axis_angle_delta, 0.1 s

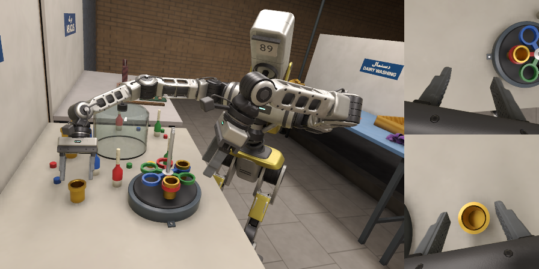R 634 -373 89, 41 40 -82, 70 -72 0, 68. L 578 28 277, 17 -30 -94, -87 -50 0, 60. Base. Camera 1072 220 571, -84 -38 -39, -46 87 16

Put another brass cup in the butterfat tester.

right position: 0.0 0.0 -1.5
left position: 0.0 0.0 0.0
base: 0.0 0.0 0.0
